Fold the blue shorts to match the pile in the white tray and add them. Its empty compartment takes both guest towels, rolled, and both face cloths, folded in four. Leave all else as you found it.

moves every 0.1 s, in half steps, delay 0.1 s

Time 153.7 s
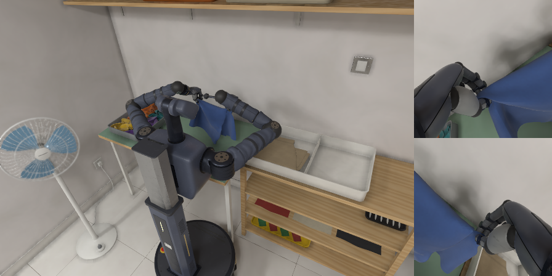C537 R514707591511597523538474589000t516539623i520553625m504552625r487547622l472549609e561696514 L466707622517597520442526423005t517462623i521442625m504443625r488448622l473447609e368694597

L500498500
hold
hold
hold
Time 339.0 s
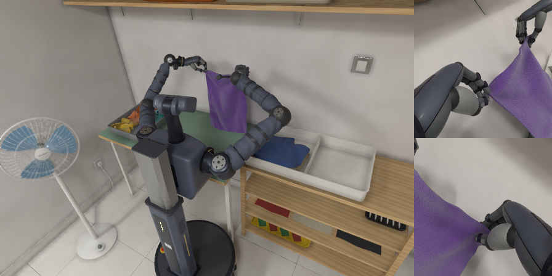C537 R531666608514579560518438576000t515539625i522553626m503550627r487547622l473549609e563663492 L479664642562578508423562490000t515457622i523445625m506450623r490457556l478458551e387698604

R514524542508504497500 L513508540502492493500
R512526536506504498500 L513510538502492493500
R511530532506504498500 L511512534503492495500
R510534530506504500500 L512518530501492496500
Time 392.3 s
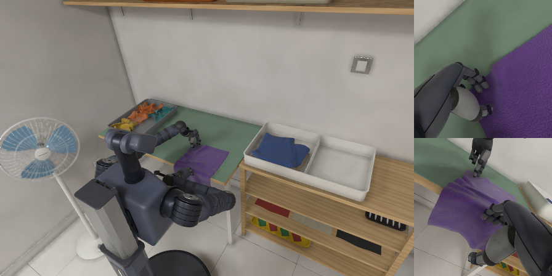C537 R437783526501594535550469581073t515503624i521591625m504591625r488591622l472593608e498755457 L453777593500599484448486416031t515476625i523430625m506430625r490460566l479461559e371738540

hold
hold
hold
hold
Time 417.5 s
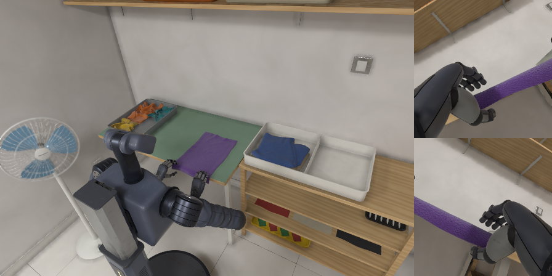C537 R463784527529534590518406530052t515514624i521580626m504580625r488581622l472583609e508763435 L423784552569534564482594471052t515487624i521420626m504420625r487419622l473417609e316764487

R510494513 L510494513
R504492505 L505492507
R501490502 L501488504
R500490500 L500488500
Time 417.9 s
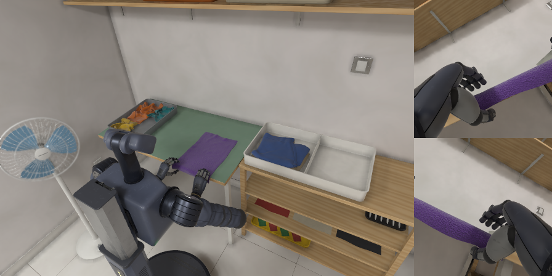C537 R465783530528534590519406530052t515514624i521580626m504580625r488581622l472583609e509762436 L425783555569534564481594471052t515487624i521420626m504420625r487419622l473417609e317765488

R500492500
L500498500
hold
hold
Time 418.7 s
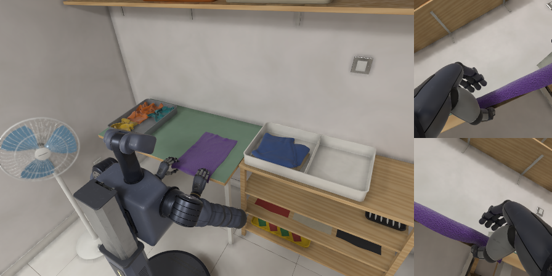C537 R464782529528534590519406530042t515519624i521575626m504576625r488576622l472579609e509762436 L424782554569534564482594471043t515483624i521424626m504425625r487423622l473422609e317765488

R495500493t500504500i500494500m500495500r500495500l500495500 L496500495t500496500i500506500m500505500r500506500l500505500
R495500493i500494500r500495500l500495500e501498504 L496498495t500496500i500506500m500505500r500506500l500505500
R495500493t500504500i500494500m500495500r500495500l500495500 L497498493t500496500i500506500m500505500r500506500l500505500
R496500495t500504500i500494500m500496500r500495500l500495500 L497500493t500496500i500506500m500505500r500506500l500505500
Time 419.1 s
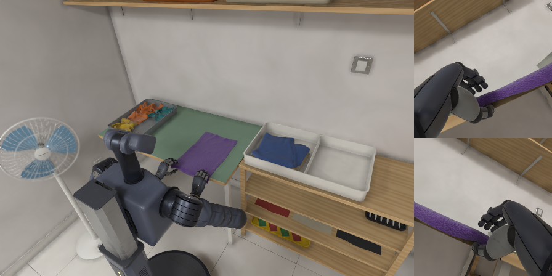C537 R464782528529533590518406529032t515522624i521568626m504570625r488570622l472573609e509762436 L423782553569534564482594471032t515478624i521431626m504431626r487430622l472428609e315764487

R496500495t500504500i500494500m500495500r500495500l500495500 L496500495t500495500i500506500m500505500r500506500l500505500
R497500493500498500500t500504500i500493500m500495500r500495500l500495500 L496500495t500495500i500506500m500505500r500506500l500505500
R497500493t500504500i500493500m500496500r500495500l501495500 L495500493t500495500i500506500m500505500r500506500l500505500
R495500493t500505500i500493499m500495500r500495500l501494500 L497500493t500495500i500506500m500506500r500506500l500505500
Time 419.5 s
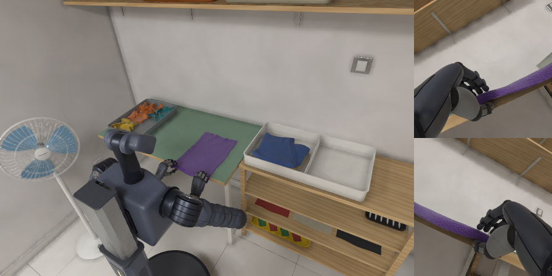C537 R463782527528533590518406529022t515526624i521561626m504565625r488565622l472568609e509762435 L423782552569534564482594471021t515473625i521438626m504436626r487437622l472433609e315764487

R495498493t500505500i500493499m500495500r500495500l500494500 L497498493t500495500i500506500m500506500r500506500l500505500
R496498495t500505500i500494500m500495500r500495500l500495500 L496498495t500495500i500507500m500506500r500506499l500505500
R498500494t500505500i500495500m500495500r500495500l500495500 L496498495t500494500i500507500m500506500r500506499l500505500
R497500493t499505500i500494499m500495500r500495500l500494500 L495498493t500493500i500509499m500506500r500506500l500505500e497500493
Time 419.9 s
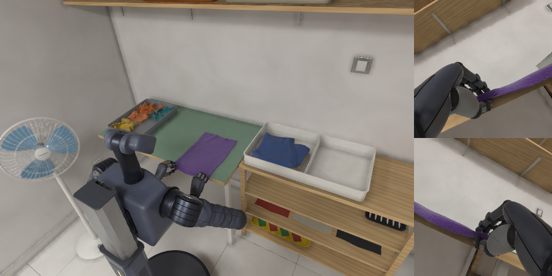C537 R462781526528533590518406529010t516532625i521554626m504559625r488558622l472561609e509762435 L422781551569534564481594471011t515469625i521443627m504443626r487445622l472440609e314763486

R495498493t499506500i500493499m500495500r500495500l500494500 L495498493t500492499i499510497m500506499r500505500l500505500e496500491
R495498493t499507500m500495500r500495500l500494500 L497498493t501492499m500506499r500505500l500505500
Rt499508499m500495499r500495500l500494500 Lt501491499m500506499r500504500l501506500
Rt499505498i499497499m500494499r500495500l500495500 Lt502491497m500502499l501506500
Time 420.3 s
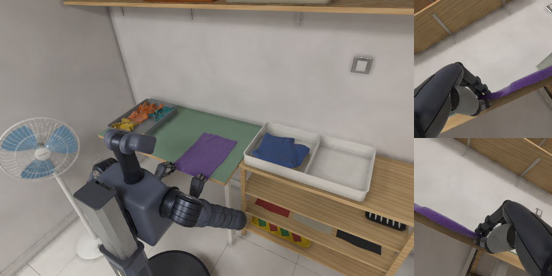C537 R461781524528533590518406529003t515534626i522551626m504554626r488551622l472552610e509763434 L421781549569534564481594471002t513466626i521448626m504449626r487452622l472447609e313763484

Rt500504498m500494499r500496500 Lt503485495i499509497m501504498
Lt503480493i499513495m501506497
Rt500509498i500497499m500499499
Rt501515496i499494498m500499498
Rt501520494i499491497m500497498
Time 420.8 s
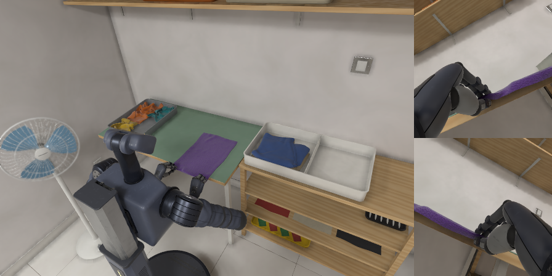C537 R461781524528533590518406529003t515533625i521550626m504551626r488547622l472549610e509763434 L421781549569534564482594471001t514465625i522449626m504450626r487453622l473451609e313763484

Rt501520493i499490496 Li498511496
R499498498m500496498 L497500499
R498494494495502504500 L494496496494500502500
R494490491488502507500t501519494i498490496 L493492492490500506500
R493488488480502510500 L491488489483500511500
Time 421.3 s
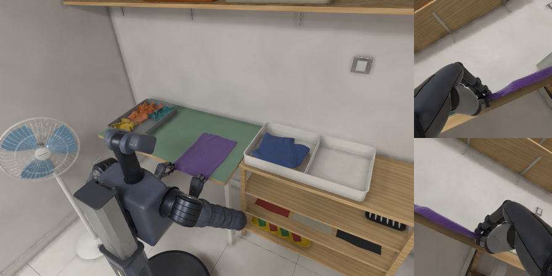C537 R461781524528536589520407531001t515535625i522551626m504552625r488547622l472549610e509763434 L420781549568536563480593468001t514465625i522449626m504450626r487453622l473451609e312762484

R493484488477502513500 L491486489478498515500
R494484490476502514500e510492498 L492486490476498516500
R498484494476502514500e510490503 L493484494478498515500
R502484499476502514500e510490504 L497484499478498515500
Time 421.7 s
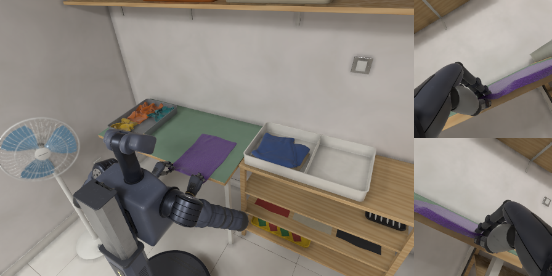C537 R459778521524553581529416546001t515535625i522551626m504552625r488547622l472549610e510762433 L418779547563553557471584454001t514466625i522450626m504450626r487453622l473451609e309761478

R503486501476502514500e509490505 L503484503476500516500
R503486503476500514500 L504486505476500516500
R505486507476500514500 L502490506475500519500
R505486507476502514500 L504490505475498519500
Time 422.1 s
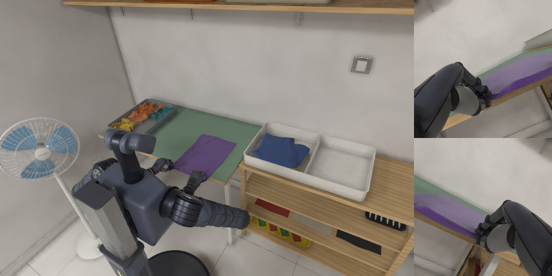C537 R459776521517571568539432562001t515535625i522550626m504551625r488547622l472549610e513759434 L419776547555571545461569439001t514466625i522450626m504450626r487453622l473451609e305752491

R505488507473502513500 L505488507477498518500
R506490509473500513500 L504490509476500516500
R506490509476500514500e506484519 L504492509474500517500
R506490509476502514500e505484522 L506492509475498519500
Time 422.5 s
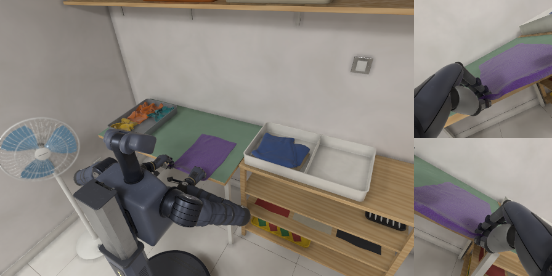C537 R460774523509584553546449573001t515535625i522550626m504551625r488547622l472549610e513757438 L420774548544584532454552428001t514466625i522450626m504450626r487453622l473451609e306743506

R506492509476502514500e502486521 L506492509475498519500
R507494508475500512500 L506494509476500516500
R506496509473500513500 L506496509476500516500
R506496509474500515500 L506496510476500516500
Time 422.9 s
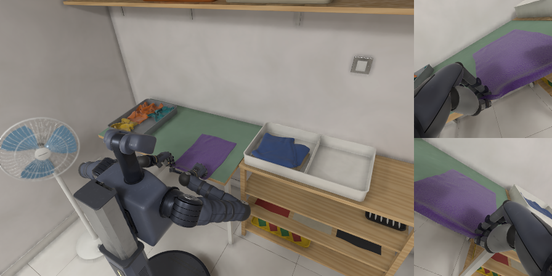C537 R461773524502592538550466580001t515535625i522550626m504551625r488547622l472549610e514754441 L420773549534592518450534421001t513466626i522450625m504450626r487453622l473451609e310740513

R508496510476500514500 L507496512476500516500t503479493
R508496510476500514500 L506496510474500517500
R508496510475500512500 L506496510474500517500
R507496512475500512500e498482522 L506498510477500518500
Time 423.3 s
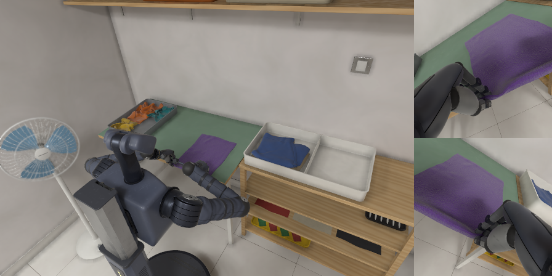C537 R462773525490598518553490584000t515535625i522550626m504551625r488547622l472549610e513751446 L421773551521598499447510416001t513466626i522451625m504450626r487453622l473451609e318740522

R507498512476500514500e498482522 L507498512477500518500
R509498511476500514500 L509498511476500516500
R508500510474500515500 L508498510476500516500
R508500510473500513500 L506500510477500518500
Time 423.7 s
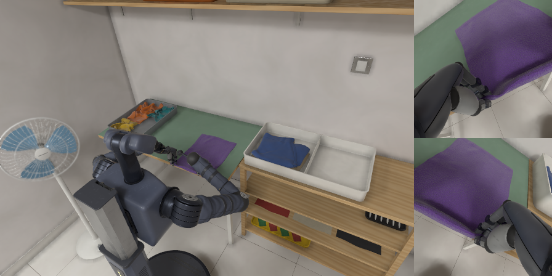C537 R463772527479598499553512584000t515535625i522550626m504551625r488547622l472549610e512748450 L423773552508598481447488416001t513466626i522451625m504450626r487453622l473451609e327741528

R508500510475500512500 L506500510477500518500
R506502510476500514500 L507502512476500516500
R508504510476500514500 L507504512476502516500
R506504510476500514500 L506504510476502516500
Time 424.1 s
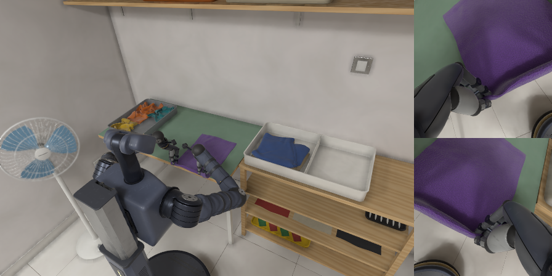C537 R464773528471594483551531581000t515535625i522550626m504551625r488547622l472549610e511747454 L423773554497594466449470420001t513466626i522451625m504450626r487453622l473451609e335741531

R506506510476500514500e497476520 L506506510476500516500
R506510509476498514500e505466522 L506508510478500515500
R508510510476498514500e505464522 L508510510478500515500
R508510510476500514500e501466523 L508512510476500516500
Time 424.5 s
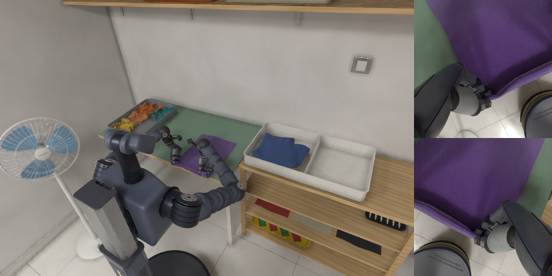C537 R464774530461585466546550573000t515535625i521550626m504551625r488547622l472549610e510742458 L425774555486586450453450427001t513466626i522451625m504450626r487453622l473451609e345741535

R508510510476500514500e496468523 L506510510476502516500
R506510509481500512500e495474519 L505508507482502514500
R504506505488500507500e496482512 L503506503489500509500
R503502501494500502500 L501502502495500504500
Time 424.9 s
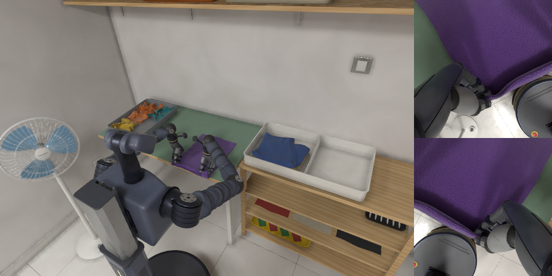C537 R466776531453575453540566564000t515535625i521550626m504551625r488547622l472549610e509735463 L426776557477575438459435436001t513466626i522451625m504450626r487453622l473451609e354740538

hold
hold
hold
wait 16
R503498501504500499500t502518494i499491497 L500498500504500499500i498508497m500504498l500499500
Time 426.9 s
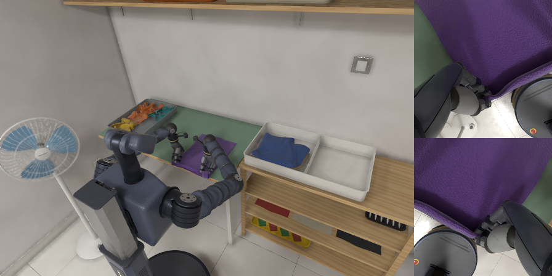C537 R466776531453574452540567563000t515535625i521550626m504551625r488547622l472549610e508734464 L426776557477574437460434437001t513466626i522451625m504450626r487453622l473451609e356740538

R503496501509500494500t501512496i499497499m500502500r499505500l499505500 L501496502509500494500t503486496i499502499m500499499r500495500l499495500
R503496501513500490500t500502498i499507500m500508500r500511501l499509500 L501494502512500493500t502496498i499493500m500492499r500492500l499490500
R504496500515500490500t500497499i499512501m500511501r500514500l500513500 L501494502515500490500t502502499i499488501m500489500r500488500l499488500
R503496501517500489500t500496499i500513500m500510500 L501494502517500489500t502503499i499487500m500490500r500492499l500492500
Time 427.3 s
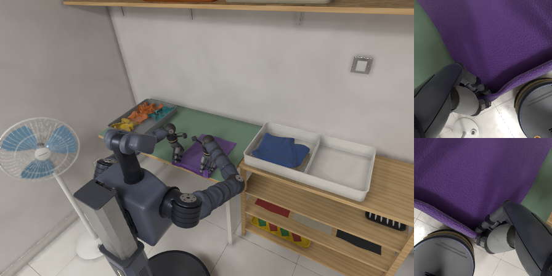C537 R467775532457580459544558569007t515535624i521556626m504558625r487557622l471558609e511734462 L426775558481580444456442432007t514465625i521444626m504443625r487445622l472442609e352740537

R501496502517500489500t500495500i500509499m500505501l500507500 L503494501517500489500t501504499i500490498r500492500l500493500
R501496502517500489500t500498500i500503499m500501500l501503500 L503496501519498488500t500502500i500497499m500498500l501496500
R501498502520500490500i500499499r500501500 L503500501519498488500i500501500
R503500501520500490500i500498500 L501500502517500489500
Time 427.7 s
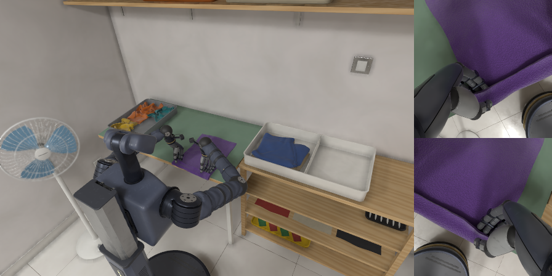C537 R467775533464588468547547575017t515531624i521564625m504563626r487562622l472564610e512735460 L427775558488588454453454425017t515469624i521436625m504437625r487438622l472436609e348741536

R503500501517500489500 L500500500518500491500
R500500500517500489500 L502500499517500489500
R500500500517500489500 L500502500517500489500
R500502500517500489500 L501502502519500488500
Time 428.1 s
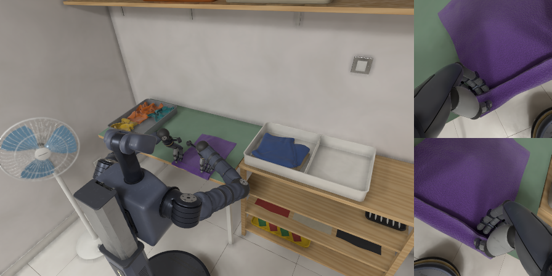C537 R468775534471594481551532580016t515531624i521562625m504562625r487563622l473564609e515736457 L427775559495594466450468420017t515469624i521438626m504437625r487437622l473435609e343742534

R501504502517500489500 L501504502517500489500
R500504500514498492500 L500504500514500492500
R500504500510500494500 L500502500510500494500
hold
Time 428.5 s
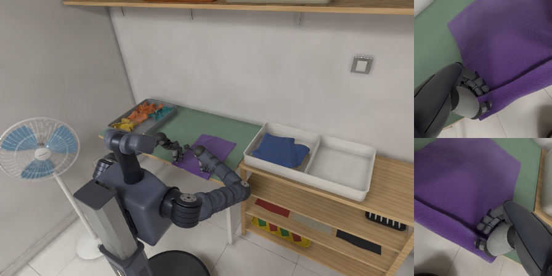C537 R468776534479597492552518583016t515531624i521562625m504562625r487563622l473564609e516737455 L428776560502597478448482417016t515469624i521438626m504437625r487437622l473435609e337743531

R500500500
L502500499
hold
hold
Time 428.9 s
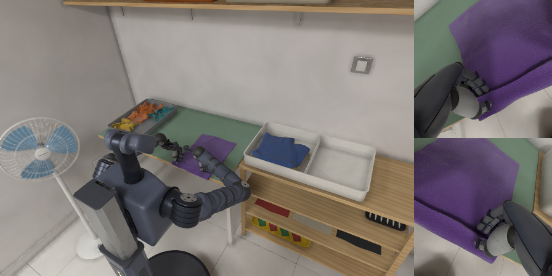C537 R468776534479598493553517583016t515531624i521562625m504562625r487563622l473564609e516738455 L428776560503598478448483417016t515469624i521438626m504437625r487437622l473435609e337743531

hold
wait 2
R500488500502500499500t500497500i500504500m500504500r500504500l500504500 L500490500502500499500t500503500i500497500m500497500r500497500l500497500
R499478498506500500500t500488500i500512500m500512500r500510500l500512500e509486501 L500478500505500496500t500511500i500488500m500489500r500490500l500489500
R499470498508500499500t500487500i500513500m500513500r500510500l500514500e510484498 L499470498506500493500t500513500i500487500m500487500r500486500l500488500e489486504
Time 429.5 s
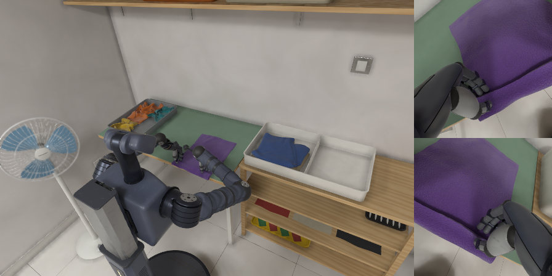C537 R468774534480598495553515584024t515527624i521567625m504567625r487567622l473569610e517736455 L428774560504598480447485416024t515473624i521434626m504434626r487434622l473432609e336743531

R497468497511500496500r500510500 L500468496508500493500l500490500
R494472496519498493500i500504500 L501474493514500488500r500495500
R493482492526498490500 L499482487520500481500
R490488485530500488500 L496486480523500478500
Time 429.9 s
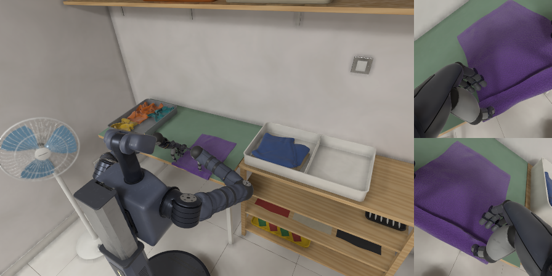C537 R467768534485599508553501585043t515518624i521576625m504576625r487577622l473579610e519736453 L428768559513599490447499415043t515482624i521424626m504424626r487423622l473422609e331741530

R484490481532500487500 L496490474525500477500
R482492477531500485500 L494492470527500476500
R481494475531498485500 L494494468528502478500
R481496473533498487500e501516482 L491496467528502478500
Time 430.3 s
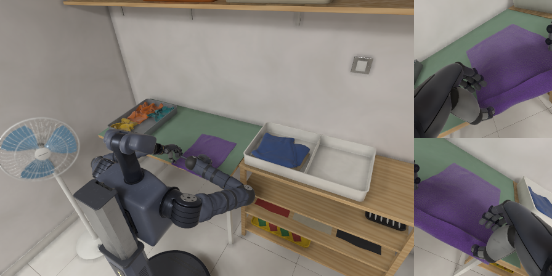C537 R465766531494596528551479583043t515518624i521576625m504576625r487577622l473579610e520738450 L428767554528596507448521417043t515482624i521424626m504424626r487423622l473422609e323742524

R481500473533500487500 L490498470527500476500
R483502474531500485500 L487502473528500478500
R484506476530498484500 L486506476529500480500
R485510478530500484500 L486510476529500480500
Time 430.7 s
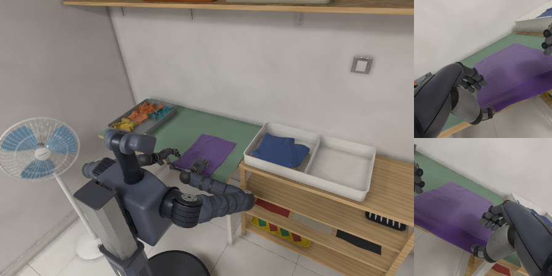C537 R461766526505585553546451574043t515518624i521576625m504576625r487577622l473579610e519744445 L426766548545585528454549426043t515482624i521424626m504424626r487423622l473422609e311744512

R484514476530500484500 L486512476529500480500
R484516476531500481500e485524491 L484516476529500482500e475530428
R485520478531500481500e487522494 L485522478531500481500e483538416
R486524482529500482500e484524493 L487524484531500481500e495552401
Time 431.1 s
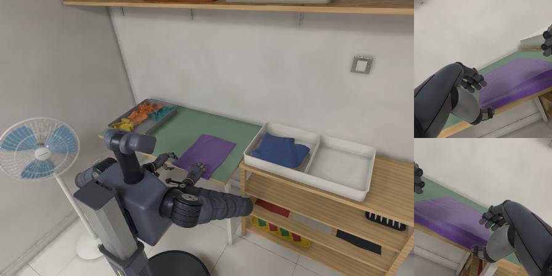C537 R458768522514571569539432562043t515518624i521576625m504576625r487577622l473579610e517749443 L423768544556571543461568437043t515482624i521424626m504424626r487423622l473422609e307748501

R492526486529500482500e484524493 L491528489531500481500e510562390
R498532494527500482500e484520493 L494534496528498484500e524560400
R501536502526500485500e483518496 L499542503524498486500e527542439
R506536509523500487500 L506540510523500487500e522522495
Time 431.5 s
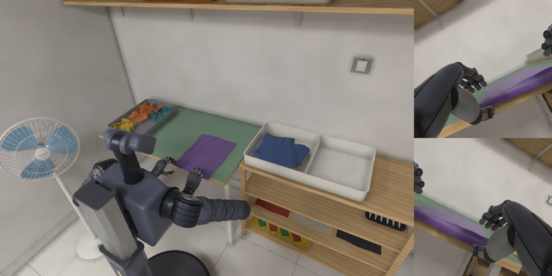C537 R457774520523553582529416546043t515518624i521576625m504576625r487577622l473579610e514754442 L422774542563553556471584454043t515482624i521424626m504424626r487423622l473422609e308760479

R508532514519500488500 L512532513521502487500e519514527
R512522519512500493500 L514518518514500492500e519512527
R516508524 L515506522505500496500e520512518
R520502529502500499500 L519500527501500497500
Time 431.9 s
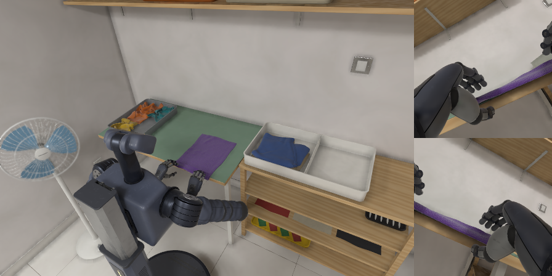C537 R459779524526541588523409535043t515518624i521576625m504576625r487577622l473579610e511756442 L424779546567541562478591465043t515482624i521424626m504424626r487423622l473422609e312764481

R521502530 L522500532502500499500
R519500527 L518500529
R515498520501500497500 L513500521
R508498510 L507500508
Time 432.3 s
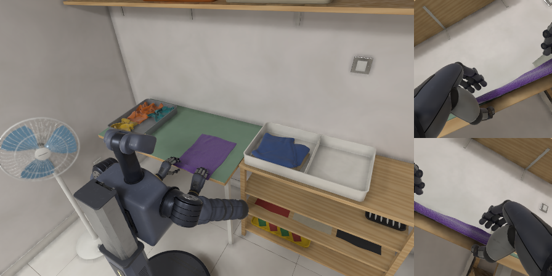C537 R463779530526540588522409535043t515518624i521576625m504576625r487577622l473579610e512755443 L428779552567540562478591465043t515482624i521424626m504424626r487423622l473422609e317766484

R501500504500500500500 L503500501
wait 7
Rt500502500m500499500r500499500 Lt500498500i500501500m500501500r500501500
Rt500506500i500495500m500495500r500494500l500496500 Lt500494500i500506500m500505500r500505500l500504500
R499498498 Lr500505500
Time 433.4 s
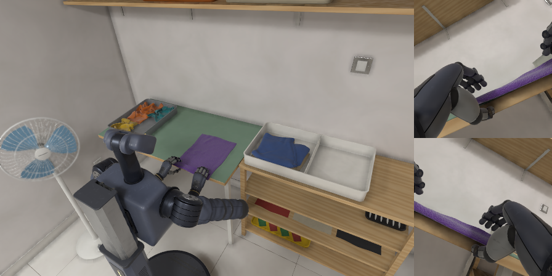C537 R464779530526540588522409535043t515518624i521576625m504576625r487577622l473579610e512754443 L429779552567540562478591465043t515482624i521424626m504424626r487424622l473422609e318767485

Rt500505500i500495500m500495500r500494500 Lt500495500i500506500m500506500r500505500l500504500
Rt500504500i500495500m500495500r500494500l500496500 Lt500496500i500506500m500506500r500505500l500504500
Rt500504500i500495500m500495500r500494500l500496500 Lt500496500i500506500m500506500r500505500l500504500
Rt500504500i500495500m500495500r500494500l500496500 Lt500496500i500506500m500506500r500505500l500505500
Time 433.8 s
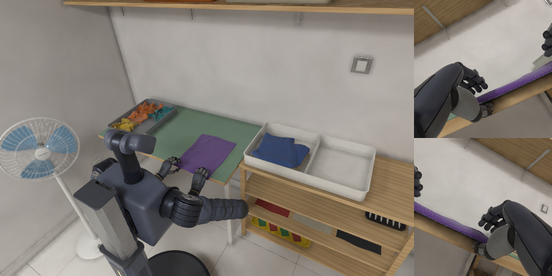C537 R464779530526540588522409535029t515525624i521569625m504568625r487568622l472573610e512754443 L429779552567540562478591465027t515475624i521433626m504432626r487431622l472427609e318767485

Rt500504500i500495500m500495500r500494500l500496500 Lt500496500i500506500m500506500r500505500l500505500
Rt500504500i500495500m500495500r500494500l500495500 Lt500496500i500506500m500506500r500505500l500505500
Rt500504500i500495500m500495500r500494500l500495500 Lt500495500i500506500m500506500r500505500l500505500
Rt500504500i500495500m500495500r500494500l500494500 Lt500495500i500506500m500506500r500505500l500506500
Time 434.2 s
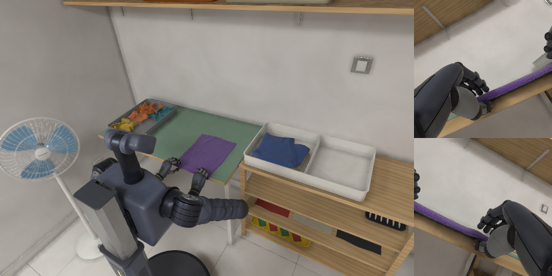C537 R464779530526540588522409535019t515529624i521563625m504563625r487561622l472569610e512754443 L429779552567540562478591465017t515471625i521440626m504439626r487436622l472433609e318767485

Rt500504500i500495500m500495500r500494500l500494500 Lt500495500i500506500m500506500r500505500l500506500
Rt500504500i500495500m500494500r500494500l500494500 Lt500494500i500507500m500506500r500505500l500506500
Rt500505500i500495500m500494500r500494499l500494500 Lt500493499i500507499m500506499r500506500l500506500
Rt500505500i500494500m500494500r500494499l500494500 Lt500492499i500508498m500507499r500506500l500506500
